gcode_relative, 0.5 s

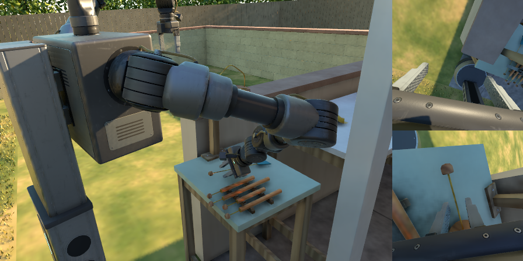R 455 -73 42, -1 70 -71, 22 69 68, 30. L 531 346 470, 0 0 -100, 0 -100 0, 110. Base. Camera -205 -739 631, 57 72 -40, 77 -64 -5

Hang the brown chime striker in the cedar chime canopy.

T1 G91 G1 X0.3 Y0.8 Z-0.9 A0.0 B0.0 C0.0 S2.5
